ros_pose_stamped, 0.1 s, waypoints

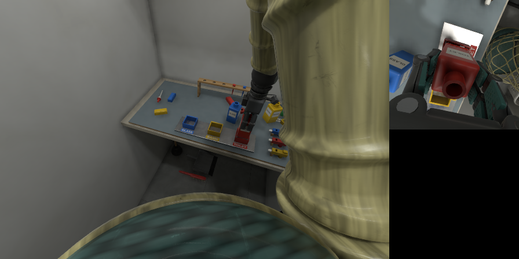R 529 -356 147, -1 0 -100, -84 54 1, 55. Camera 126 -18 642, 63 -14 -76, -22 -97 0
pose: {position: {x: 0.5293, y: -0.3562, z: 0.1465}, orientation: {x: 0.479, y: -0.878, z: -0.001, w: 0.006}}
gripper: {position: 0.0552}

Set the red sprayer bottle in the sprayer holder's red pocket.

pose: {position: {x: 0.5291, y: -0.3553, z: 0.1306}, orientation: {x: 0.481, y: -0.877, z: 0.000, w: 0.004}}
gripper: {position: 0.0454}
